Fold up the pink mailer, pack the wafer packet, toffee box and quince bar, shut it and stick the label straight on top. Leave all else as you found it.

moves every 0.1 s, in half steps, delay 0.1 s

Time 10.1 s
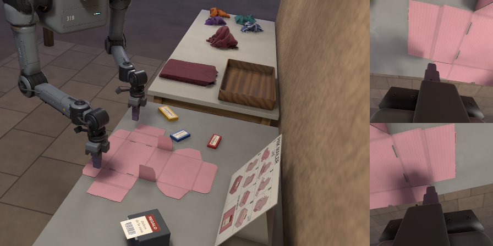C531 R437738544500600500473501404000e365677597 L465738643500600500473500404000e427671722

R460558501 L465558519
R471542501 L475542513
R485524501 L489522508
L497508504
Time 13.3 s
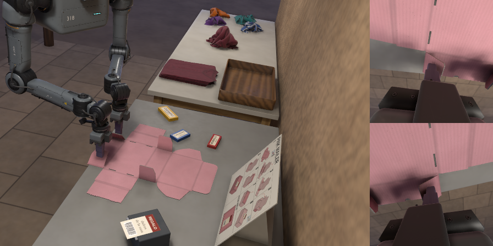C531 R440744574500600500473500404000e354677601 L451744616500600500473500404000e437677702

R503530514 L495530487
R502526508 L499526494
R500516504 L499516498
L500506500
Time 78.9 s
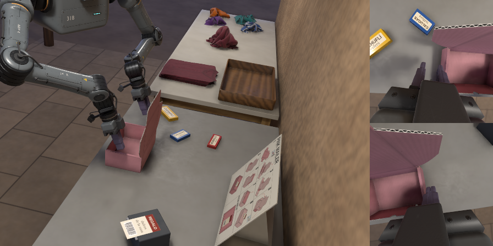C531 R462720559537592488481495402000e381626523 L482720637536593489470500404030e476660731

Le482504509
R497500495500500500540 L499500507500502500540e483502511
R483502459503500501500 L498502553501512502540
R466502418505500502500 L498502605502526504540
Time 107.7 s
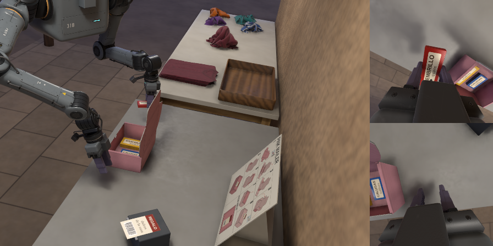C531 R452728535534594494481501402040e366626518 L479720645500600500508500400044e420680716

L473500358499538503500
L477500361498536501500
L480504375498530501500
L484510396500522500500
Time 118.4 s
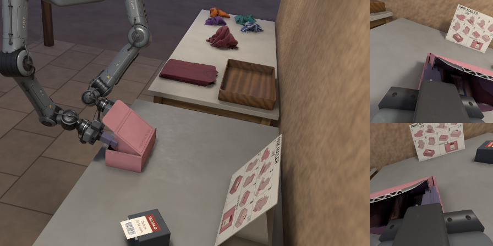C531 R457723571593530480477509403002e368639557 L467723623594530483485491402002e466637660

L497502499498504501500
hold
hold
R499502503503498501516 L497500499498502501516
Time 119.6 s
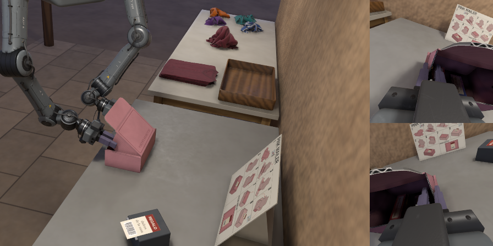C531 R454722571593531481477510403018e367638556 L464722623594530482484490402018e465637659

R459490508 L447484512499500503500
R476492506 L457482518501500506500
R482492505 L477480537508502523500
R476492506 L494480557513504543500
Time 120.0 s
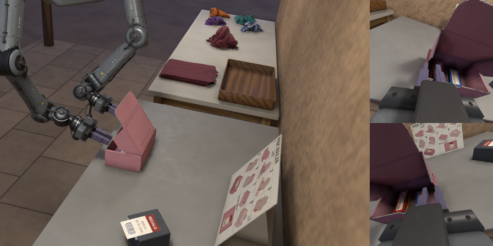C531 R447720573593531481477510403018e362637554 L456718630589543482484492402018e469636660

R474490511500498504500e474490484 L525478573516504552500
R473488512501498511540e472482476 L550480578516504552482
R476488515503500514540 L563484564513504547500
R482488518501500515540 L565490547513504543500
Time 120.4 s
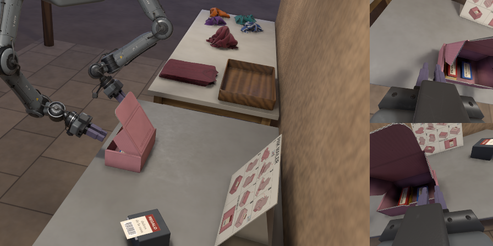C531 R442718576590539482477509403023e357633549 L466714644565575486483497401018e497625677

R486490516501498515540 L559492530511504537500
R492492511501498511539 L544498511507502526500
R495494507501498506500 L531502495502502517500
R497494506501500506500 L526504489503502514500
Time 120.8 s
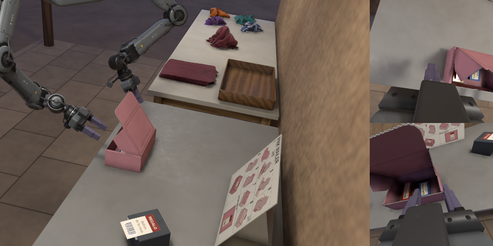C531 R440716578588545484478508403065e356630545 L474714647551585489482498402000e503620705

R499496507501500506500 L529504491503502514500
R500496509500500504500 L529504496504502516500
R497494508500500504500 L529504491503502514500
R497492511501500506500 L537504489505506513500
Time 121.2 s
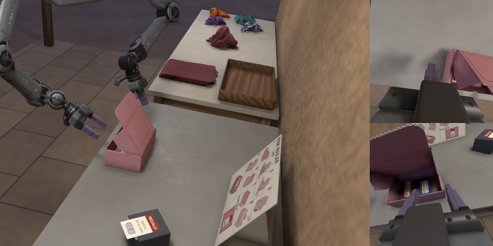C531 R440715580585549484477507403069e356629544 L481715645539592492480500402000e492625724

R499490516502498512500 L566504479510528511500
R503486523502498517500 L589508471515548508500
R505484527501498520500 L598508455515560508500
R503482528502498521500e514488484 L592510443517566507500
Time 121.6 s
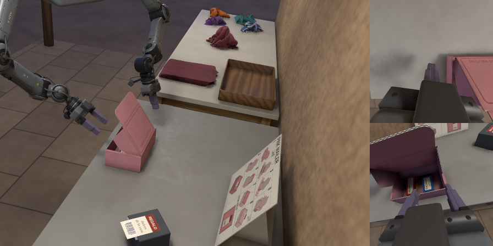C531 R440712585579559485478506403069e356627541 L497717639530595490451506413000e484629725

R503482528502498521500 L560512421517568507500
R508482528502498521500 L521516398518568509500
R510482524503498523500 L490518386518568509500
R517482520503498523500 L476516386517568507500
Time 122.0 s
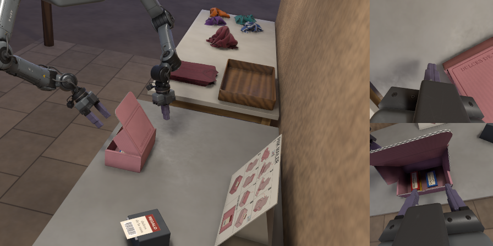C531 R441708591569572487478504402069e359625538 L504720618519598489413511451000e490633702

R524484517502498521500 L474518394517568507500
R525488514502498521500 L472522404518568509500
R523492509503498523500 L473530426517564507500
R520494503503498523500 L472542451514558506500
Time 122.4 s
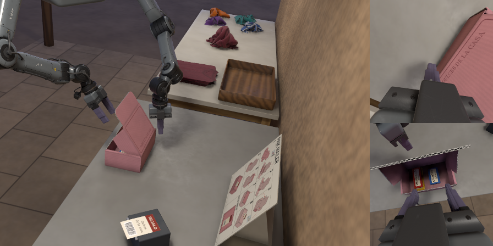C531 R447705594556582489479501402069e363623537 L499725597509599495400509502000e489630672

R514496504503496523500 L479544477511536503500
R506498503502496521500 L485538492503514501500
R503500501501498515500e499516516 L491524500
R501502502
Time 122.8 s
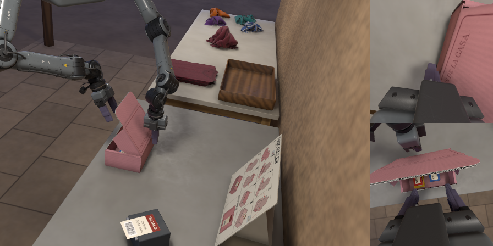C531 R449705594543590491481500402069e363627540 L495734594507600498402507520000e485629663

hold
hold
R527496495501502502500 L494508501
R554490487502502504500 L488514499
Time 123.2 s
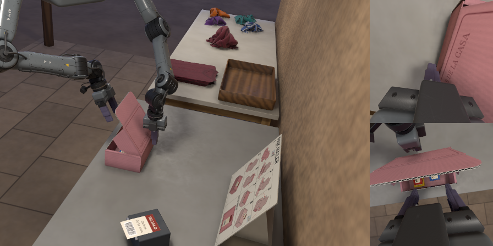C531 R451704593543590491480500402069e364628542 L494734594507600498402507519000e485629663

R553494488 L491512500502502499500
R535502493499500503500 L491506500
R516510496500500504500 L493504499500500500500
R503518501501500506500
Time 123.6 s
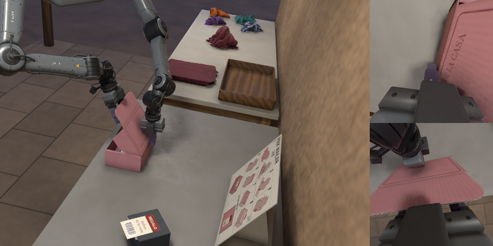C531 R460705592540591492480500402069e368631546 L492736594507600499402507520000e484630662

R481530503502500508500
R463540508503500510500
R445558511503500514500e488504507
R439570514504500516500e489506510
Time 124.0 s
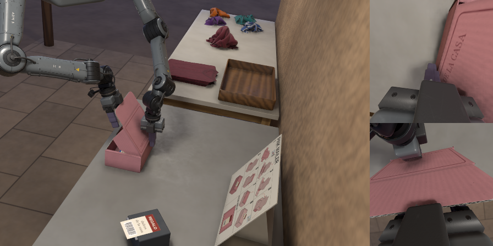C531 R450715594532595494480500402069e366633548 L493736594507600499402507520000e484629662

R447574512504500520500e499518523
R461574507505500527500e513528538
R481564503505500531500e532530549
R494548501505502531500e545526551
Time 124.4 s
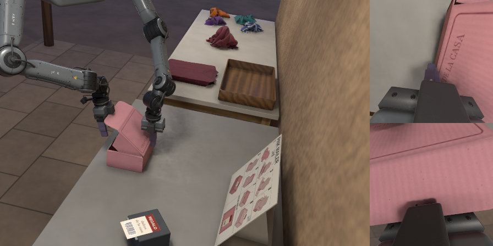C531 R442728595517598497481500402069e367637554 L493736594508600499402508519000e484629662

R512522498505502527500
R522504495504502520500
R533498494
R535498493502502508500
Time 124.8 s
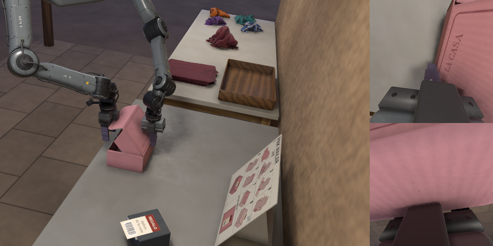C531 R446730594506600499480500402069e376639560 L493736594508600499402508520000e484629662

R532496492
R526498493
R516500496
hold
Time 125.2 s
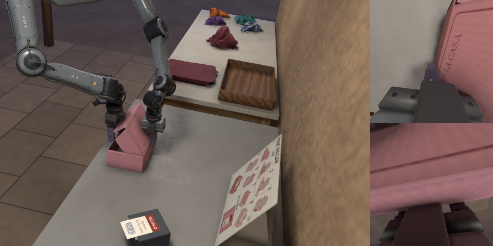C531 R451730593504600499480500402069e380639562 L493736594507600499402507519000e484629662

hold
hold
R488500502
R467498506
R448498509 L494498501
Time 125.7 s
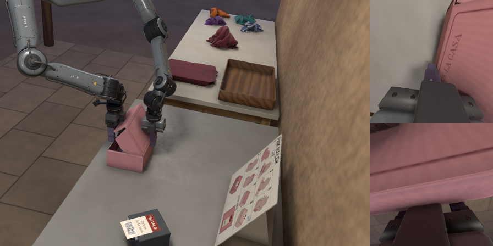C531 R450729594504600499480500402069e378639561 L493736594507600499402507520000e484629662

R441492513 L496492500
R441480513 L502462499e522492516
R447466510 L500430500e533488524
R463454506 L486412503
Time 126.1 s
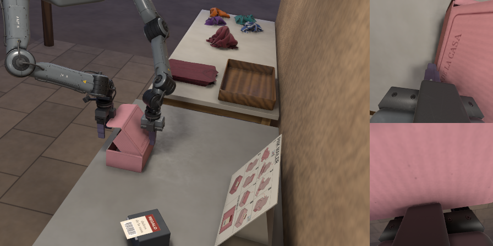C531 R436725596503600499480500402069e367640560 L492728594507600498402507520000e488628665

R474450507e484500499 L463414508
R486458503e497502504 L444444514
R496470500 L439478514
R500486500 L457510509
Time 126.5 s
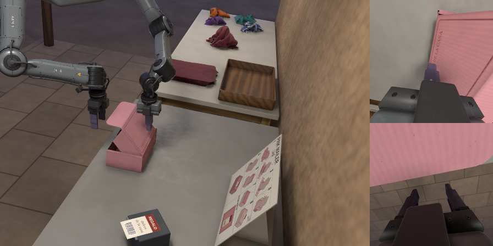C531 R432716597504600499480500402069e365640560 L484715596507600498402508520000e488630670

R504498500 L485532501
R508504498 L500538500
R506506499 L499532503
R503504501 L499522503
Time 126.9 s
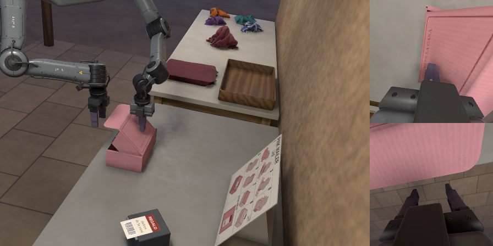C531 R433716597503600499480500402069e366640561 L480721596507600498402507520000e486631670

hold
hold
R500500500
R502502499
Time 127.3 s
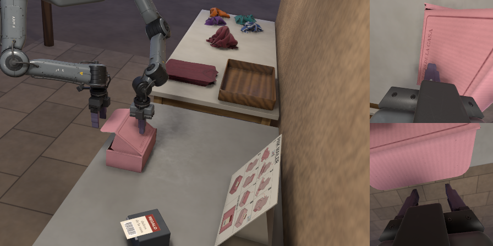C531 R433716597503600499480500402069e366641561 L480723596507600498402507520000e486631670

R517508498500498500500 L503504505500498500500
R530516498500496500500 L506504508
R529532496 L507506510502498499500
R525544496
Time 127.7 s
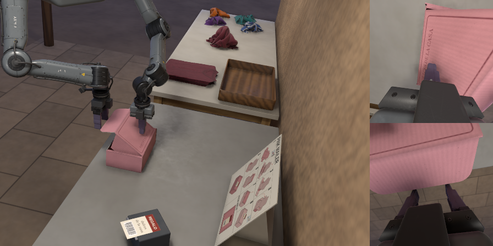C531 R438720596503600499481500402070e370640561 L481723597507600499402507519000e486631670

R525544496 L497504504
R533538494 L497504504500500500500
R539526493
R539514493 L497504504
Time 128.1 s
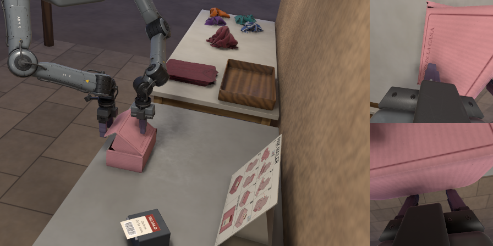C531 R444729595502600499482500402070e375640562 L481723597508600498402508518000e486631671

R539504493
R535498493
R522490495 L491514505
R510482497 L485522506
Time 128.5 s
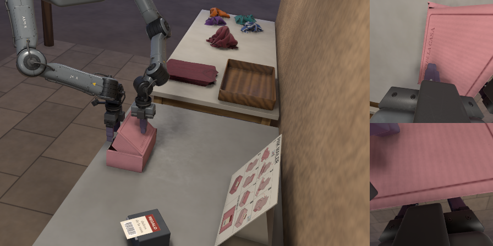C531 R451730594503600499482500402069e380640563 L482722597508600498402508518000e486631671

R502482499 L480528508
R498478501 L477532508
R492478502 L473538509
R489482501 L471540509
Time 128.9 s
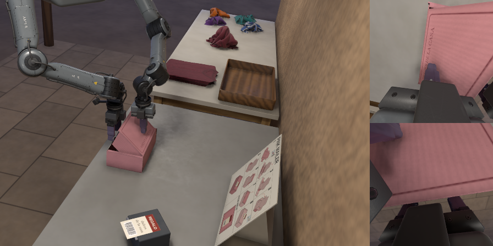C531 R450727594502600499482500402069e379640563 L481723597508600498402508518000e485632670

R489492501
L493508504
hold
hold
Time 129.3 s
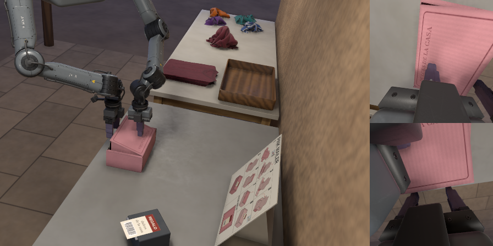C531 R449725594503600499482500402069e378640563 L478727598508600498402508518000e484633671

R480490504498500492500 L493510504
R459478503495500482480 L491516505
R438476485495500473500e403468427 L491518505
R436476464494500467470 L493516504
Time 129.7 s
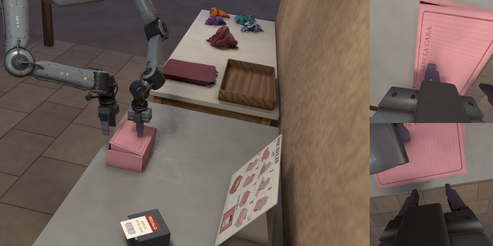C531 R442722593515599497482500402069e365637554 L478729598507600498402508518000e484633670

R443482442495500464500 L496514502
R456486433495500464500 L496514502
R468490417493500465487 L496512502
R476494407495498469500 L498510501
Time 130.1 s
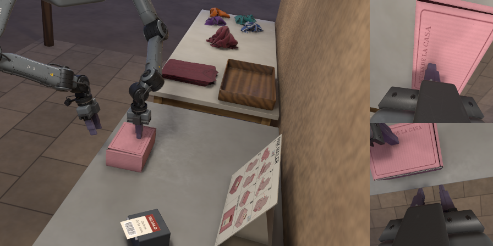C531 R431718576542590492482500402034e346622538 L477731598507600498402507518000e483633670

R483498403494498471500 L498510501
R490502408495500473500 L498510501500498500500
R496502437497500481500
R499500471 L498508501
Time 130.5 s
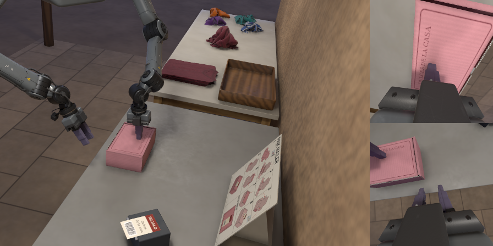C531 R429718560556583490482500402034e338614534 L477732598507600499402508518000e483633670

hold
hold
hold
hold
R485478476480490497500e491482491 L498486501
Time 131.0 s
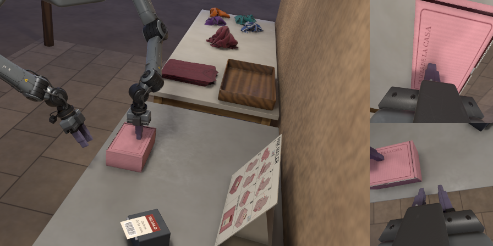C531 R429718560556582490482500402034e337614534 L477732598507600499402507518000e483633670

R471452454461480495500 L498462501498502501500
R458434436455478496500 L498436496493506504500
R454424429454478495500 L500422496489512506500
R446408418452476496500 L502408495486516507500
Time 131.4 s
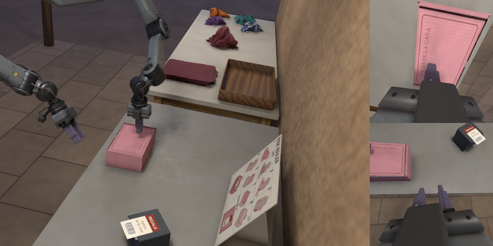C531 R420702545563573473499466406034e329604531 L477717598504600492403506523000e487632675

R438396408452476496500 L501396493485518510500
R435392403454478495500 L504388491485520510500e553462520
R436392405454478495500 L507384492484520508500e578434511
R439390405453476493500 L508382494484520508500e586414509
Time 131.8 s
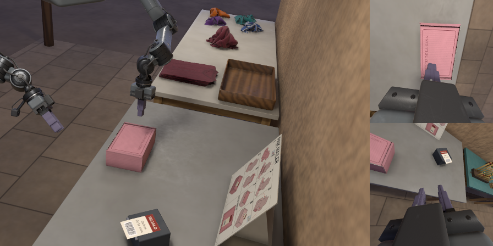C531 R406678524571559461513435425034e315582530 L478692596496598479407504537000e498624681

R437390406452476494500 L503384494485520510500e584404510
R436394409452476496500 L503388494485520510500e574402511
R440398416454476495500 L504392495485520510500e561404518
R449408425454476495500 L502404495483520511500e544420524
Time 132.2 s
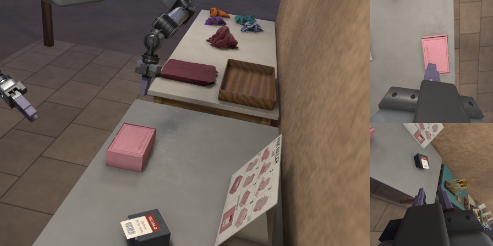C531 R394658507579544457520415451034e307560534 L479670595487595470412503548000e514604684

R456422437454478495500 L500416496483520511500e528448528
R464436449454478495500 L500432496483520511500
R473450462457478495500 L500446496485518510500
R487472480473486496500 L501470497492510506500
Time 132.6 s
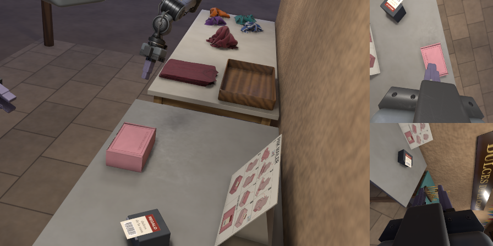C531 R386643496588527460523404486034e305554536 L479655594475589462420504560000e518596690

R496492493 L501490497496504502500
R499500498497500499500
R500500500
hold
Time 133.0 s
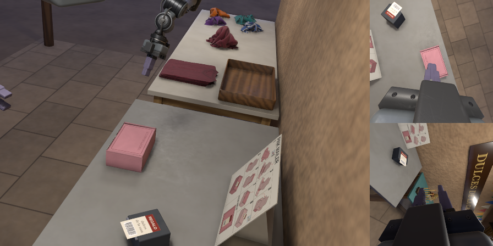C531 R386642495589524461522403491034e306555536 L479654594474588461421504561000e519595691

hold
B500500508
B500500522
L501500502 B500500538
B500500551
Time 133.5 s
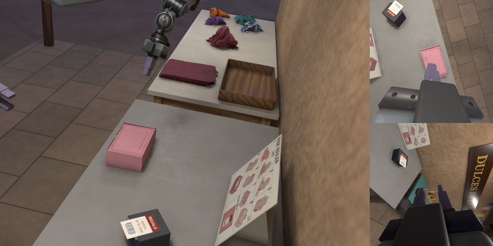C531 R396642495591524466523403492034e313555531 L482654599477588459417504556000e516595699

B500500560
B500500566
B500500569
B500500568
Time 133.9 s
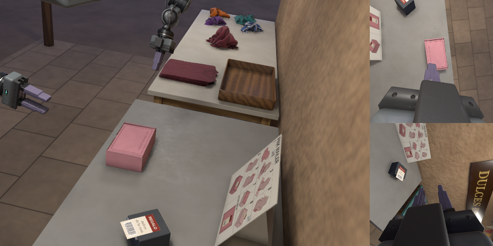C531 R423642497595524482524403496034e339555517 L490654615484588456409504541000e505595722

B500500563
B500500554
B500500542
B500500528
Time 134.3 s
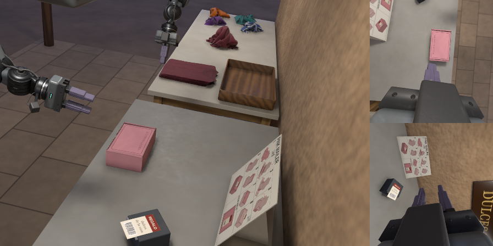C531 R450642506597524500524403500034e362555510 L495654634492588454403504524000e491595740

B500500513
hold
hold
hold
